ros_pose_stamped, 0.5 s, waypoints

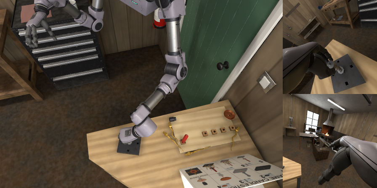R 503 -146 487, 22 52 -83, 88 25 40, 96, tips 15 -12 123, 26 105 124, 5 106 125, -16 106 122, -40 102 103. L 474 393 124, -1 1 -100, -70 72 2, 22, tips 15 -28 124, 22 -66 125, 5 -65 125, -12 -43 56, -28 -40 51. Base. Camera 632 677 1100, -35 -38 -85, -72 70 -1
right_pose: {position: {x: 0.5032, y: -0.1464, z: 0.4871}, orientation: {x: -0.537, y: -0.790, z: -0.290, w: 0.056}}
right_gripper: {position: 0.0960}
right_thumb: {thumb_x: 0.0150, thumb_y: -0.0121, thumb_z: 0.1231}
right_index: {index_x: 0.0259, index_y: 0.1054, index_z: 0.1244}
right_middle: {middle_x: 0.0050, middle_y: 0.1063, middle_z: 0.1253}
right_ring: {ring_x: -0.0161, ring_y: 0.1062, ring_z: 0.1217}
right_little: {little_x: -0.0397, little_y: 0.1020, little_z: 0.1032}
left_pose: {position: {x: 0.4744, y: 0.3930, z: 0.1238}, orientation: {x: 0.376, y: -0.926, z: -0.008, w: 0.001}}
left_gripper: {position: 0.0222}
left_thumb: {thumb_x: 0.0151, thumb_y: -0.0281, thumb_z: 0.1241}
left_index: {index_x: 0.0222, index_y: -0.0660, index_z: 0.1249}
left_middle: {middle_x: 0.0050, middle_y: -0.0647, middle_z: 0.1248}
left_ring: {ring_x: -0.0118, ring_y: -0.0434, ring_z: 0.0557}
left_little: {little_x: -0.0277, little_y: -0.0400, little_z: 0.0509}
base: {forward: 0.0000, left: 0.0000, turn_left: 0.000}

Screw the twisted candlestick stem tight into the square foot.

right_pose: {position: {x: 0.5033, y: -0.1470, z: 0.4876}, orientation: {x: -0.537, y: -0.790, z: -0.290, w: 0.056}}
right_thumb: {thumb_x: 0.0150, thumb_y: -0.0120, thumb_z: 0.1231}
left_pose: {position: {x: 0.4754, y: 0.3926, z: 0.1249}, orientation: {x: -0.090, y: -0.996, z: -0.002, w: 0.003}}
left_gripper: {position: 0.0073}
left_thumb: {thumb_x: 0.0160, thumb_y: -0.0472, thumb_z: 0.1181}
left_index: {index_x: 0.0211, index_y: -0.0555, index_z: 0.1218}
left_middle: {middle_x: 0.0050, middle_y: -0.0567, middle_z: 0.1218}
left_ring: {ring_x: -0.0116, ring_y: -0.0434, ring_z: 0.0556}
left_little: {little_x: -0.0273, little_y: -0.0391, little_z: 0.0516}
base: {forward: -0.0001, left: -0.0001, turn_left: 0.000}
